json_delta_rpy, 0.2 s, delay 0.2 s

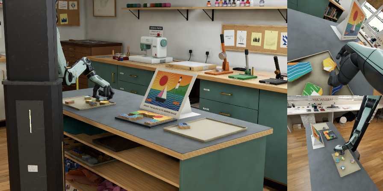R 609 -205 41, 0 0 -100, -24 -97 0, 32, tips 21 21 132, 21 92 134, 8 52 90, -13 48 79. Base. Camera -2019 -658 599, 98 7 -20, 7 -100 0

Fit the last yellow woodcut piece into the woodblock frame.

{"arm": {"position": {"x": 0.2, "y": -0.1, "z": -9.3}}}
